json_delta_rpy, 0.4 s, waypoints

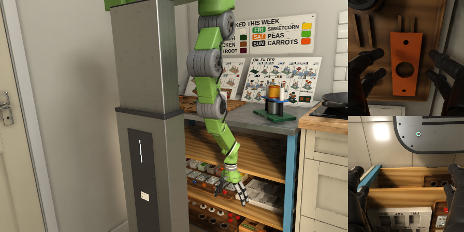R 211 -180 514, 0 0 -100, 0 100 0, 126, tips 18 -74 147, 18 74 147, -18 74 147, -18 -74 147. L 578 496 916, -7 0 -100, -1 100 0, 68, tips 19 42 147, 18 -42 147, -18 -42 147, -18 42 147. Base. Camera -861 -775 1247, 73 63 -25, 64 -76 -6

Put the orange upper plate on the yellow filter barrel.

{"right": {"position": {"x": 0.0, "y": -0.3, "z": -0.1}, "rotation": {"roll": 0.1, "pitch": -0.1, "yaw": 0.0}, "index": {"index_x": 0.0, "index_y": -0.1, "index_z": 0.0}}, "left": {"position": {"x": 3.2, "y": -0.5, "z": -36.5}, "rotation": {"roll": 0.1, "pitch": -0.9, "yaw": -0.5}, "thumb": {"thumb_x": 0.0, "thumb_y": -0.1, "thumb_z": 0.0}, "index": {"index_x": 0.0, "index_y": -0.2, "index_z": 0.1}, "middle": {"middle_x": 0.0, "middle_y": 0.2, "middle_z": 0.3}, "ring": {"ring_x": 0.0, "ring_y": -0.2, "ring_z": 0.3}}, "base": {"forward": 0.1, "left": 0.0, "turn_left": 0.0}}
